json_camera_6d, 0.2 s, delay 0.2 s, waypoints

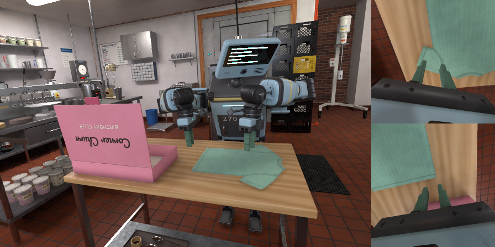R 21 86 918, 14 97 19, -34 23 -91, 24. L 254 91 821, 0 97 23, 66 -17 73, 34. Base. Camera 436, -7 -97 -24
{"right": {"position": [0.021, 0.086, 0.918], "rotation": [0.931, -0.063, -0.359, -0.337, 0.232, -0.913], "gripper": 0.024}, "left": {"position": [0.254, 0.091, 0.821], "rotation": [-0.747, -0.147, 0.648, 0.664, -0.172, 0.727], "gripper": 0.034}, "base": [0.000, 0.000, 0.000]}

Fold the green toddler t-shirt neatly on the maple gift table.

{"right": {"position": [0.020, 0.086, 0.918], "rotation": [0.930, -0.078, -0.360, -0.336, 0.225, -0.915], "gripper": 0.024}, "left": {"position": [0.253, 0.091, 0.821], "rotation": [-0.753, -0.148, 0.641, 0.658, -0.173, 0.733], "gripper": 0.034}, "base": [0.000, 0.010, 0.001]}
